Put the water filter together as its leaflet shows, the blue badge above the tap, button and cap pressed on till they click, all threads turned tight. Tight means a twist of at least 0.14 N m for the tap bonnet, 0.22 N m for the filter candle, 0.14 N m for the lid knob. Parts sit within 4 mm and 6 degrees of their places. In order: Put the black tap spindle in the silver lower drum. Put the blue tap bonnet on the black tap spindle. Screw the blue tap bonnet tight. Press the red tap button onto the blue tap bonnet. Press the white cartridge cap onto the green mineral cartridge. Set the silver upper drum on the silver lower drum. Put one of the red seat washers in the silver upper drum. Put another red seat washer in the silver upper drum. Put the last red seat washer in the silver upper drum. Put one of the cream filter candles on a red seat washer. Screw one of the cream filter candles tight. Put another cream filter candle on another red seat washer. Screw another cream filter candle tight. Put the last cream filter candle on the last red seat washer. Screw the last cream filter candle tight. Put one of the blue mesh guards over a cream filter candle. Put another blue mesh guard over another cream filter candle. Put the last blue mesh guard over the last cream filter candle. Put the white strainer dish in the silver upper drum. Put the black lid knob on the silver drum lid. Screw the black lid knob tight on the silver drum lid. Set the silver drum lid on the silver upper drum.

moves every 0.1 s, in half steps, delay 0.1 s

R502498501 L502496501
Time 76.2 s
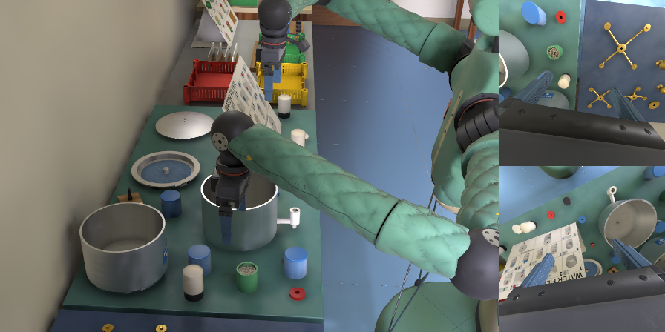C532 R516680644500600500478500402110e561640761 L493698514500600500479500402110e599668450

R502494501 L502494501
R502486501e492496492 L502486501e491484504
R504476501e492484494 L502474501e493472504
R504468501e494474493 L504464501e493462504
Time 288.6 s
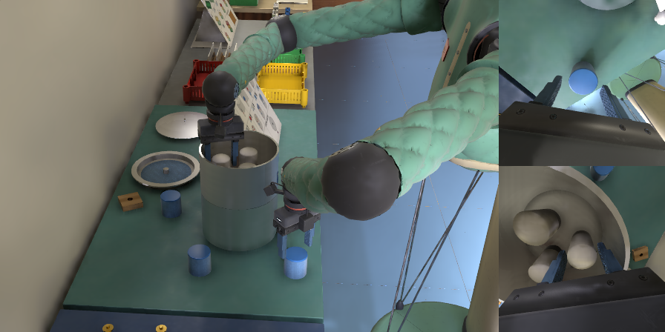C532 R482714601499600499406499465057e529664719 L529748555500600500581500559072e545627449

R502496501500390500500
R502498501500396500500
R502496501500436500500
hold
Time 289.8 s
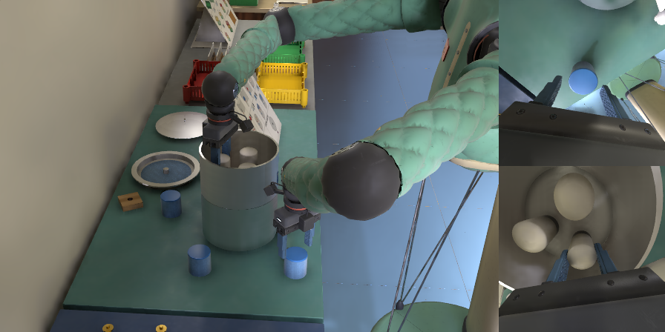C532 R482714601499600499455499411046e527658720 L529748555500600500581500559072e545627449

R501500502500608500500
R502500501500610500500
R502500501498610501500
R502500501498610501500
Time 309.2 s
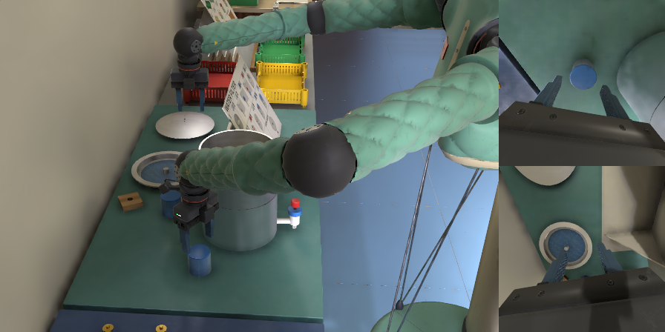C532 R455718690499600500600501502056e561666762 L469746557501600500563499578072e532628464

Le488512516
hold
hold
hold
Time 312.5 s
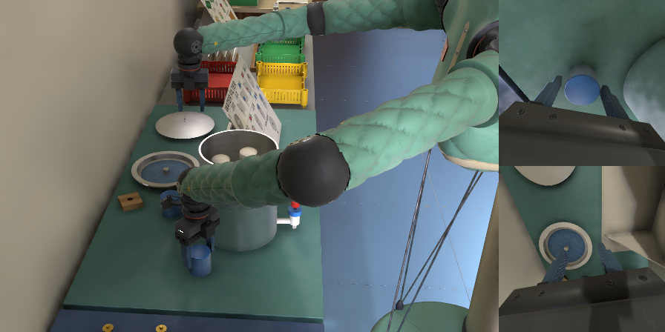C532 R455718690499600500600501502056e560666762 L469756558500600500563500577072e530634467

L502496499500500500460
L502496499500500500460
L502498499500500500460
L502498499500500500490
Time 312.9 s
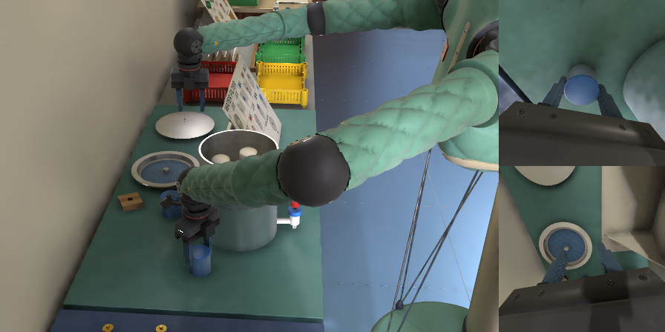C532 R455718690499600500600501502056e560666762 L469756558500600500563500577057e530634467

L502498499500500500490
L502498499500500500490
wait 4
L502464501
L502430501500498500500e499468498
L500398506500494500500e501452496
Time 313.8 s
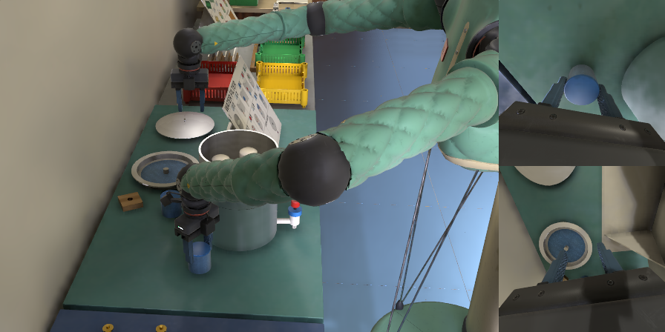C532 R455718690499600500600501502056e560666762 L469752558500600500563500578057e530634466

L500382515500490500500e498450499
L501378518500486500500e499452502
Re486500489 L500372521499484498500e497450505
L500376521499486498500e498454507
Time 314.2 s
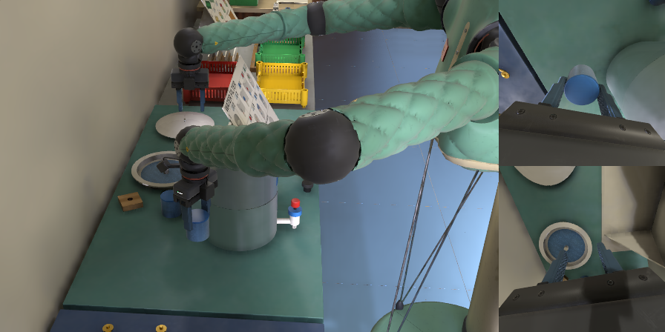C532 R455718690499600500600501502056e561666762 L469730560499600501557500582057e532621463

L500376521500486500500e495452512
L503378522500486500500e496450514
L504376526500484500500
L513386544499480498500
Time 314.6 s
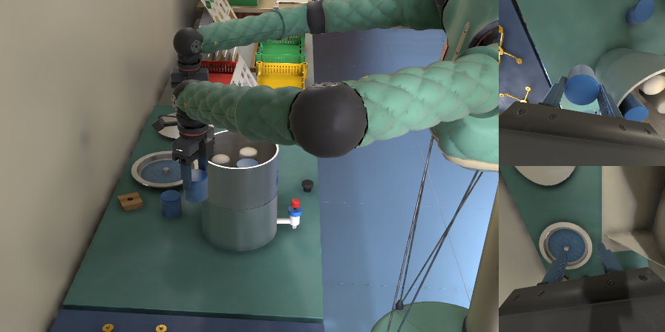C532 R455718690499600500600501502056e560665763 L468701565500600500547500588057e534609463

L524402564499478498500e475458543
L539436588498476501500e464466559
L551472599498476501500e456484568
L554500603500476500500e452496575
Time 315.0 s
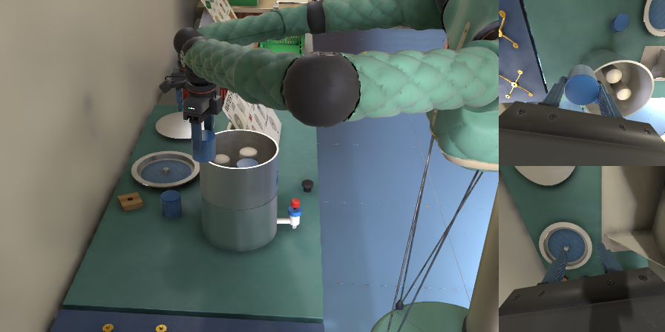C532 R455718690499600500600501501056e560665763 L475684581500600500531501595057e531599469

L547512592502480499500e456500574
L539518574502484499500e461508566
L528516550500488500500e470518547
L515508523e481514529
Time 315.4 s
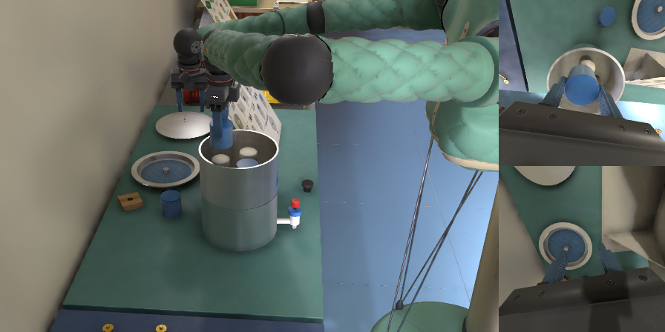C532 R455718690499600499600501502056e560666763 L483687599500600499518501598057e523597483

hold
hold
hold
L502498499
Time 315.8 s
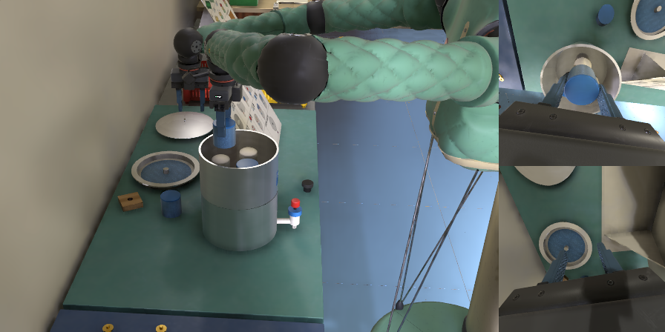C532 R455718690499600500600501502056e560665763 L484688601500600499516501599057e522597485

hold
hold
hold
hold
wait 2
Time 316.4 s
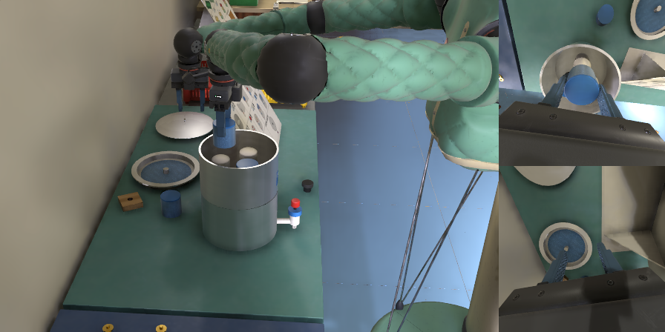C532 R455718690499600500600501501056e560665763 L484688601500600499516501599057e522597485

L503498495
hold
hold
hold
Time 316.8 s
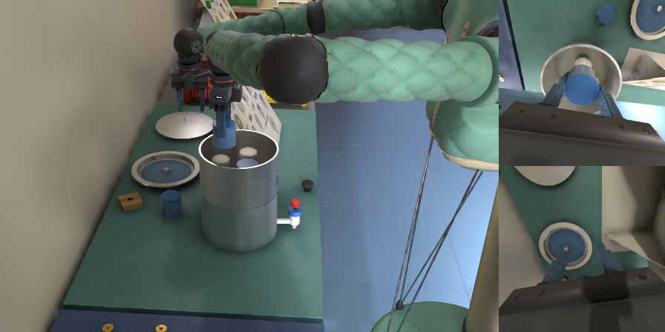C532 R455718690499600500600501502056e560665763 L484688601500600499516501599057e522597485

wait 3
L494520500502498499500
L485542500
L487550500
L494542500501500502500
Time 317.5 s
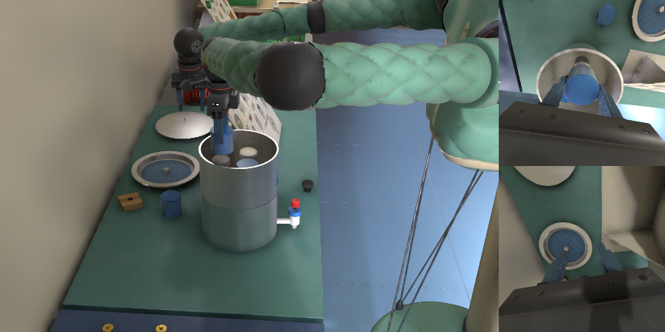C532 R455718690499600500600501501056e560665763 L482694601501600500516500599057e521601486

L501542498e488524516
L503542497
L503544497
L501546498
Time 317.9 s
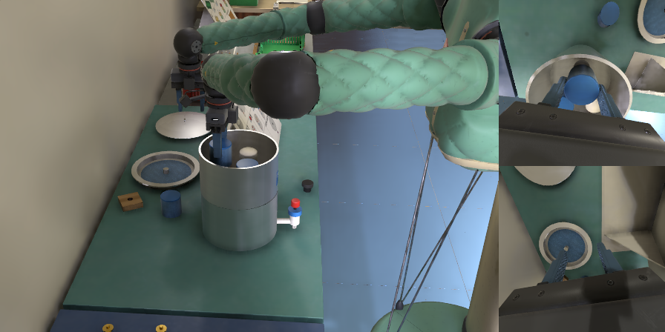C532 R455718690499600500600501502056e560665763 L482703601500600500516500599057e519605487

L501538498
L501524498
L504512499
L504502499
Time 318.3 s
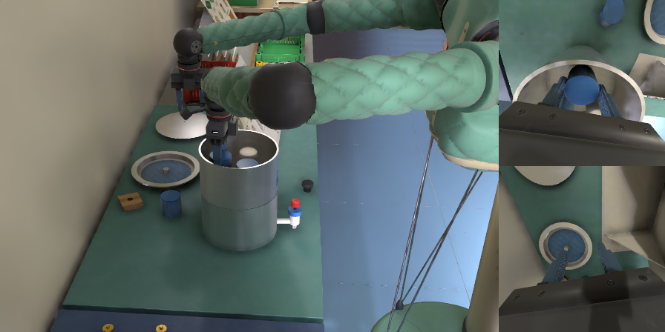C532 R455718690499600500600501502056e560665763 L482712601500600500516500599057e518610488

hold
hold
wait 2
L502496499500500500510
hold
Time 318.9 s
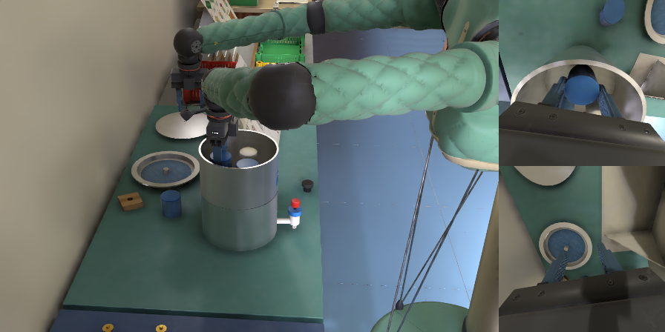C532 R455718690499600500600501502056e560665763 L482712601500600500516500599057e518611488

hold
hold
hold
hold
L501480498
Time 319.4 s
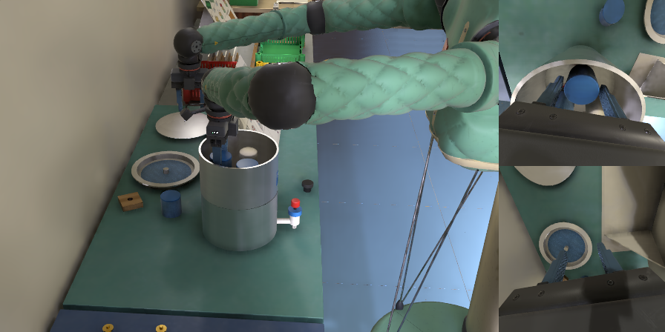C532 R455718690499600500600501502056e560665763 L482712601500600500516500599067e518611488

L501446498e501478504
L485420500500494500500e502466506
L456410507500484500500e496468520
L423432515500474500500e484486538
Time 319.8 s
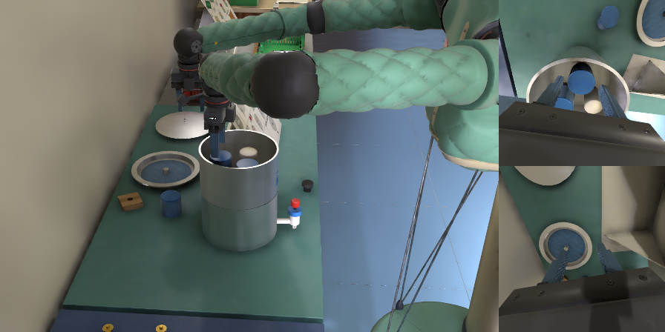C532 R455718690499600500600501502056e560665763 L479700602500600500512500599067e519605488

L398470522500466500500e472506561
L397522527500456500504e465534571
L408562534500444500500e462552581
L431592535501438502506e462566582
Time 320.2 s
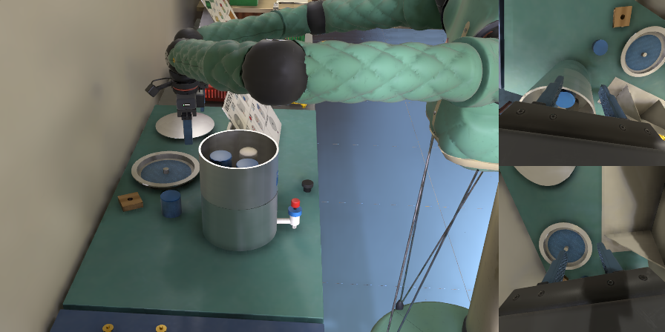C532 R455718691499600499600501501056e560665763 L458698607500600500483500599067e515604497

L454606535501438502500e467572579
L467612535501436502500e470578582
L469614536501432502500e476580580
Re490506486 L476616532501442502500e479588577
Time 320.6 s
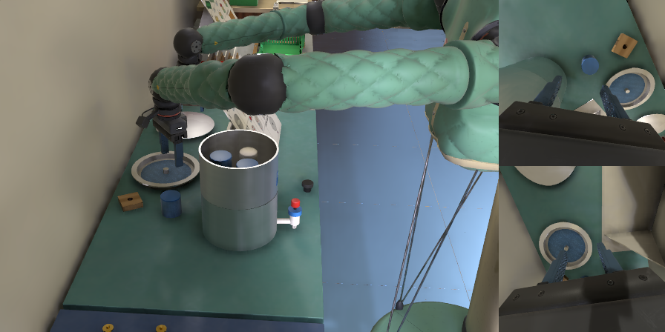C532 R455718690499600500600501502056e560665763 L448717614501600500445500584073e509616512

L485612521501462502500e486588565
L494604508501480502500e492582550
L500580500e496566537
L503546497
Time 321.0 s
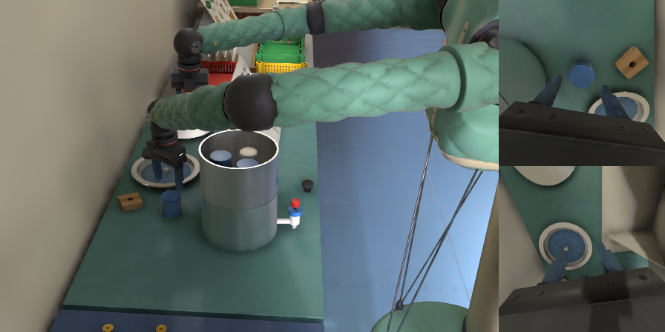C532 R455718690499600499600501502056e560666763 L444744620501600500422500563073e506630523

L503518497
hold
hold
hold
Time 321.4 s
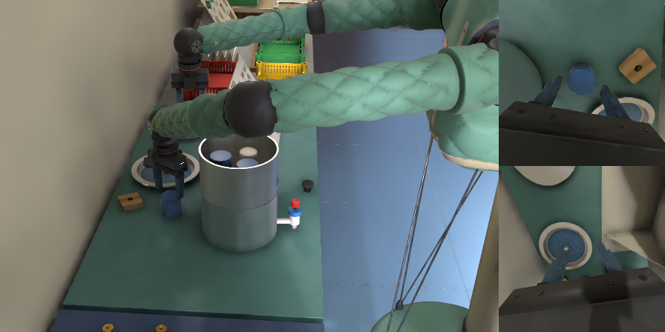C532 R455718690499600500600501502056e560665763 L444748620500600500422500563073e506634524

hold
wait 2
L504480499
L504470501498500501500
L502488499
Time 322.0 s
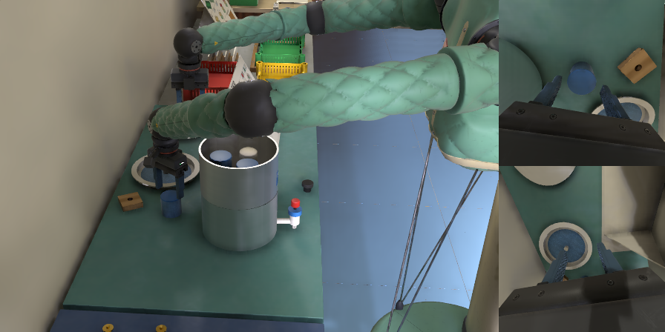C532 R455718690499600500600501502056e560666763 L444747620500600500422500563073e506634523

L502516499
L501520498
hold
hold
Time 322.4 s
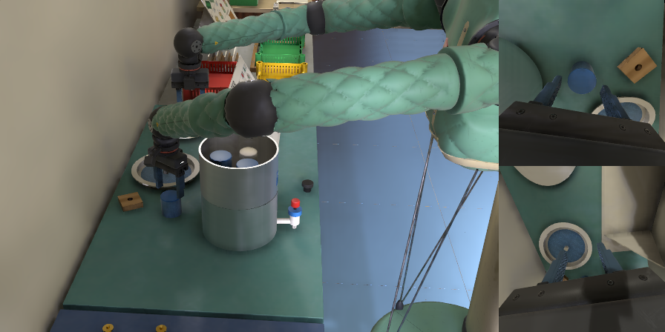C532 R455718690499600499600501501056e560666763 L444748620500600499422500563073e506635524

hold
hold
hold
hold
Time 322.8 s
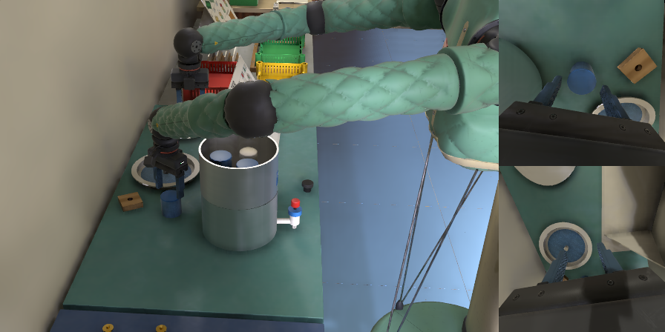C532 R455718690499600500600501502056e560665763 L444748620500600500422500563073e506634524

hold
hold
L502496499
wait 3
L502500499
L502504499
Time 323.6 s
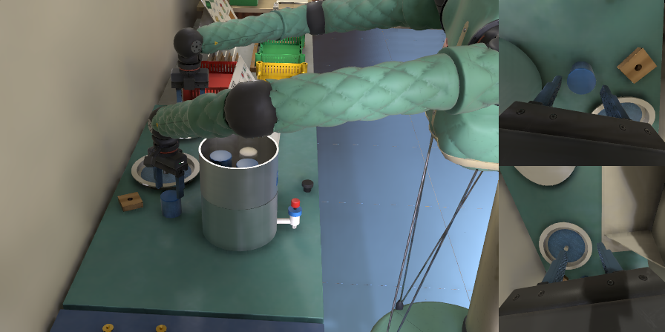C532 R455718690499600500600501502056e560665763 L444748620500600500422500563073e506635524

L504508499
L504508499502500499500
L504508499e499518519
L501508498
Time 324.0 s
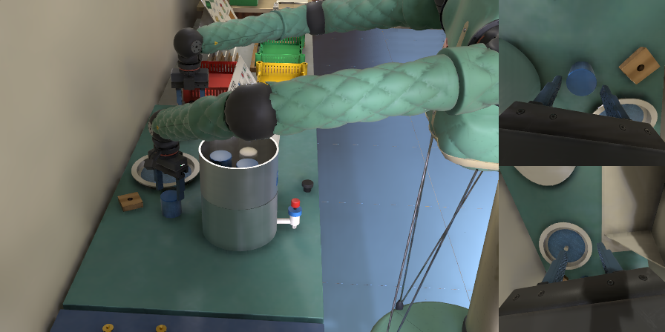C532 R455718690499600500600501502056e560666763 L444750620500600500422500563073e506636525

L501508498
L503510497
L501506498
L501500498
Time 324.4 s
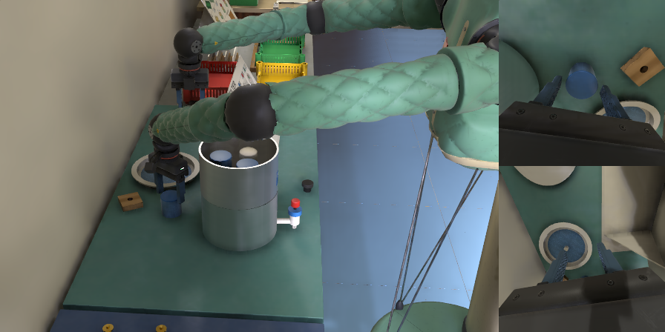C532 R455718690499600500600501502056e560665763 L445753620500600500422500563073e506637525

hold
hold
L501510498
L501520498
L503516497499500502500
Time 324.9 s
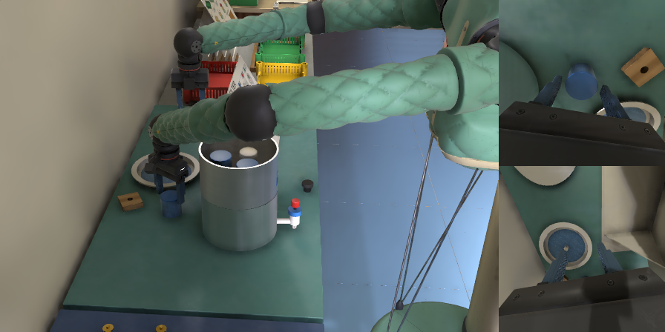C532 R455718690499600500600501502056e560665763 L444754620500600500422500563073e506638526

hold
L501498498500500500500
hold
L504496499500500500460
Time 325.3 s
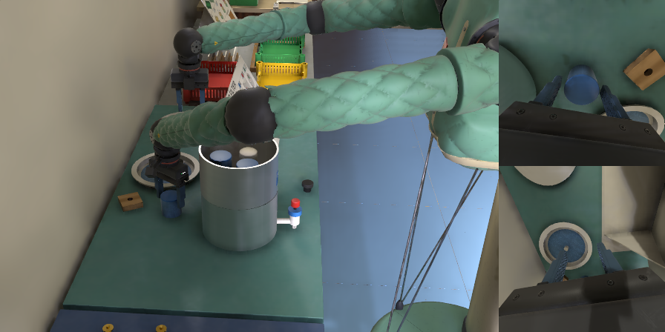C532 R455718690499600499600501502056e560665763 L444756620500600500422500563073e506639526

L504496499500500500460
L501498498500500500460
L501498498500500500460
L501498498501500502490
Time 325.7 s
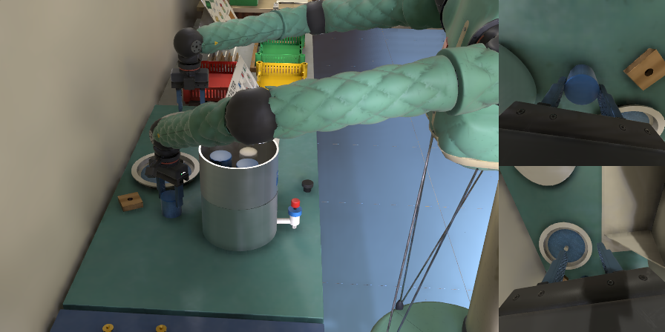C532 R455718690499600500600501502056e560665763 L445756620500600500422500563058e506639526

L501498498501500502490
L501498498500500500490
hold
hold
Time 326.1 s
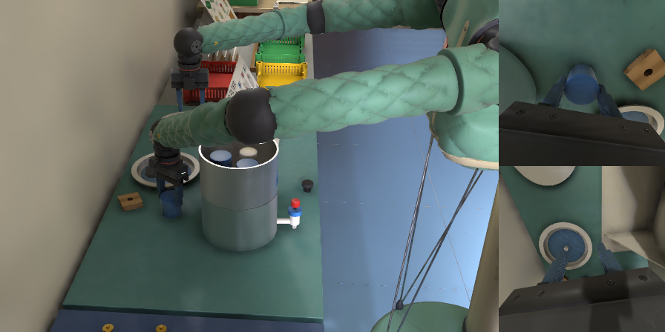C532 R455718690499600500600501502056e560665762 L444756620500600500422500563056e506639526

hold
hold
L504462499
L508422500e497464497
L515388500e496442493
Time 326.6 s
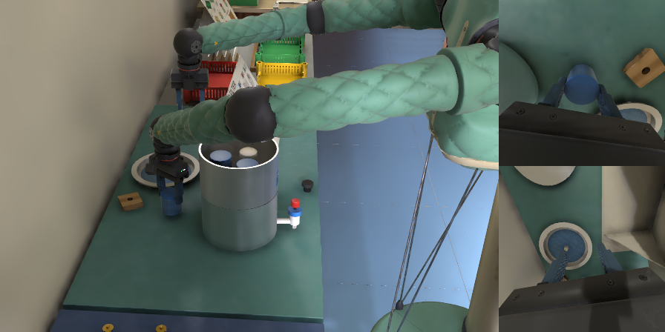C532 R455718690499600499600501502056e560665762 L445754620500600500422500563056e506638525

Re488504487 L526372503e500438485
Re488506487 L530364503e503436482
L532372503e504442486
L533368505e507436488
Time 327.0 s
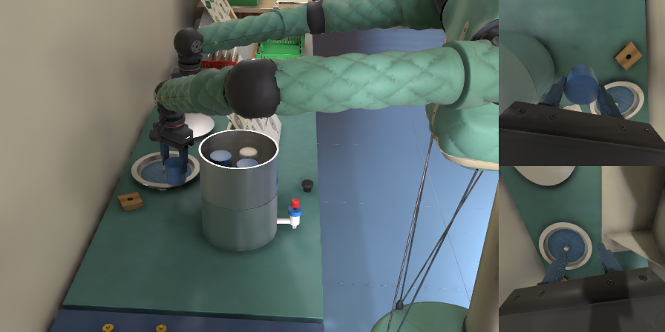C532 R455718690499600500600501502056e560665763 L450725621499600500422499563056e507621519

L537366504e509436487
L540370502e511442486
L548370500e514440483
L569388492e517446474
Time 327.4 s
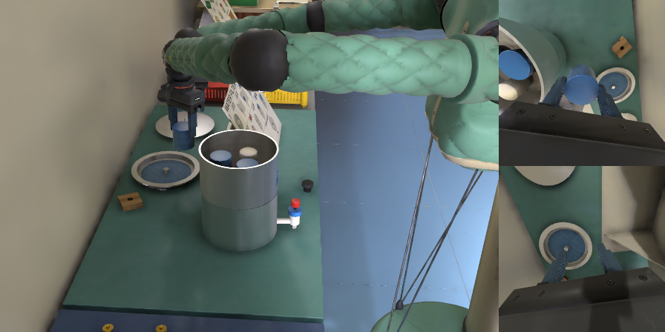C532 R455718690499600499600501502056e560665763 L457698622499600500422499563056e510605513

L589412484e519458465
L608454471e519474459
L624492467e518490455
L624512469e514502462
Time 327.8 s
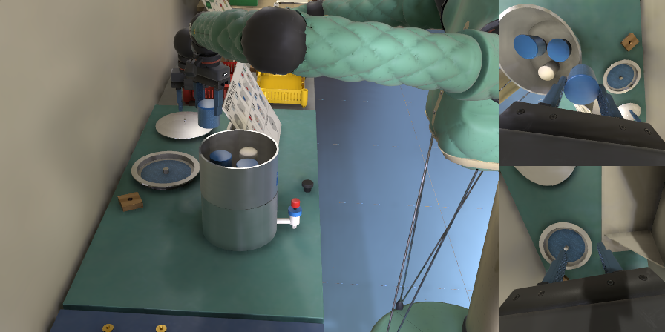C532 R455718690499600499600501502056e560665763 L474683619499600500422499563056e515592503

L616516475e510506470
L592516485e503512482
L565516489e500512492
L536510493e496512501
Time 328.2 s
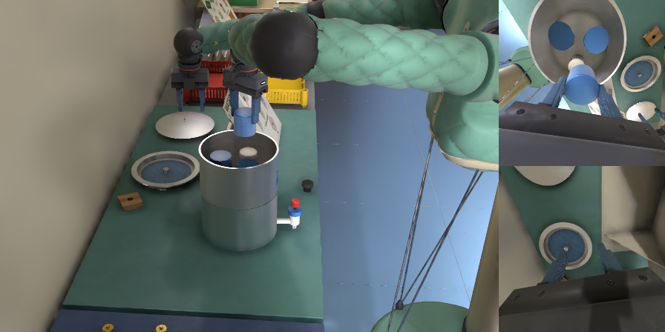C532 R455718690499600500600501501056e560666763 L499687613499600500422499563056e519591495

Le495512504
hold
hold
hold
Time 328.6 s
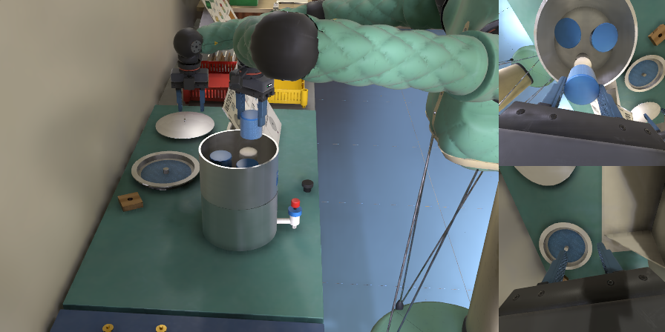C532 R455718690499600499600501502056e560665762 L502688613500600500422500563056e519591494

hold
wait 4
L497522490
L491544484502500499500
L492548486e490536503
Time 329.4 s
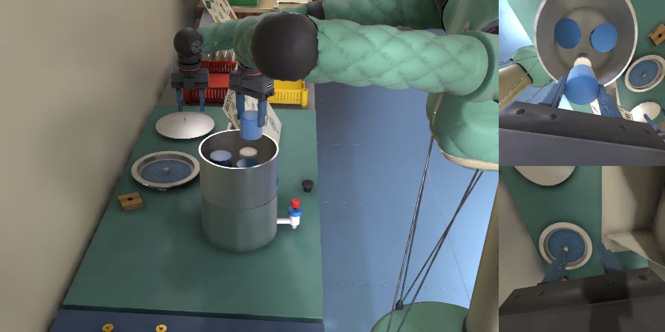C532 R455718690499600499600501502056e560665762 L501690612500600500422500563056e519592494

L497542490
L501542498
L502546499
L502548499
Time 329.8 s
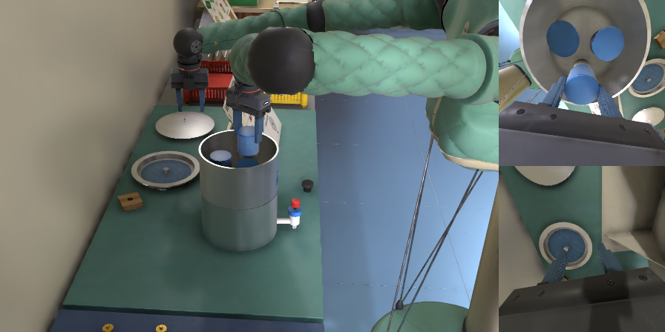C532 R455718690499600500600501502056e560665763 L500700611500600501422500563056e517598494

L501544498e488532516
L501538498e489528514
L502524499e491522513
L504512499
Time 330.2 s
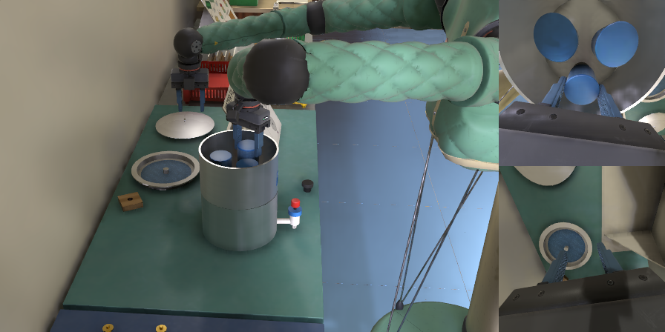C532 R455718690499600500600501502056e560665763 L500709611500600500422500563056e515604496

hold
hold
hold
L501498498500500500510
hold
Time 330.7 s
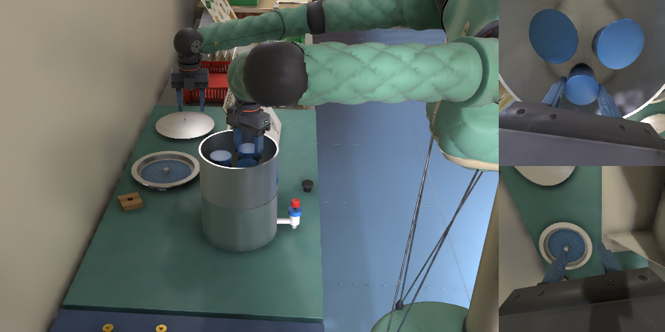C532 R455718690499600500600501502056e560666763 L500712611500600500422500563056e515604496

hold
hold
R499498496 L503492497
R484512482 L503464497
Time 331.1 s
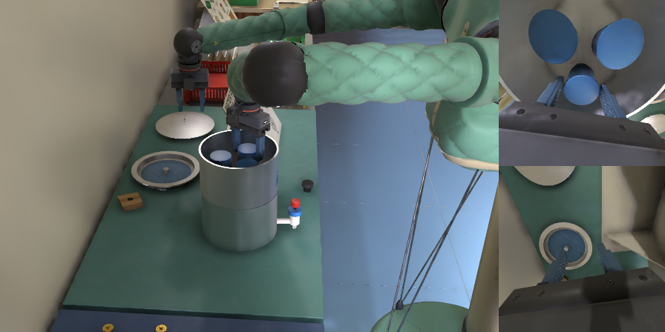C532 R455718690499600500600501501056e560666763 L500712611500600500422500563066e515605496

R467528466500500500486 L498434494
R452544452 L474430468e517472472
R441554445502500499477 L448440438e525478453
R438556441 L431454416e530492441
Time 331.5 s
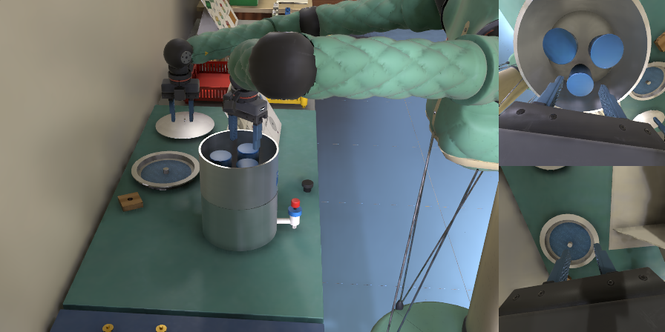C532 R447726683500600499600500502034e554668755 L496700606500600500422500563066e518599492

R445548448 L424466408e530502441
R457538461 L419468405e528506448
R471526473 L422468407e526506455
R488510487 L425470412e521508464
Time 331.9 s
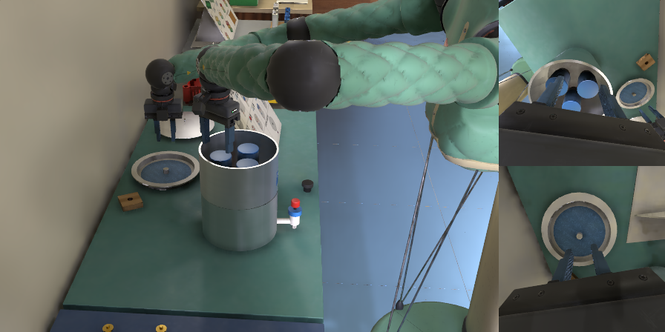C532 R436735674501600500600499501033e544673741 L481694590500600501422500563066e526597478

L421470411e516514470
R502496499 L421472411e512512478
R502498499 L421474411e509512483
L424474414e503514491
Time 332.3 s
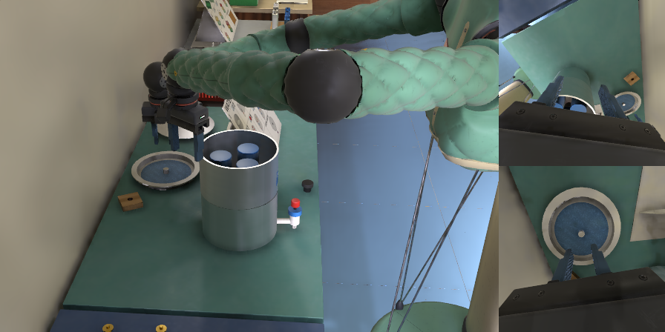C532 R434737672500600500600500501033e543673739 L464688570500600501422500563066e532597468

L430474419e501512496
L446478439e495508504
L461482455
L482490480
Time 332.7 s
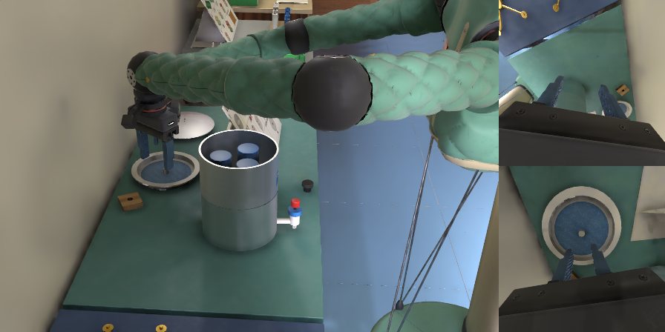C532 R434737672500600500600500501033e543674738 L448684553501600501422500563066e535598464

L496496495
hold
L503496503498500501500
hold
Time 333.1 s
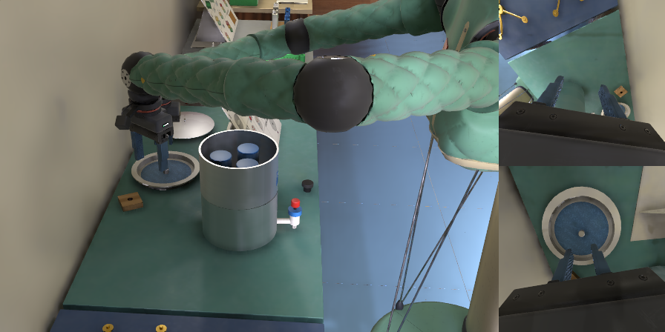C532 R434737672500600500600500501033e543673738 L446683550500600500422500563066e535598463

hold
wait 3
R501498504 L503496503
hold
hold
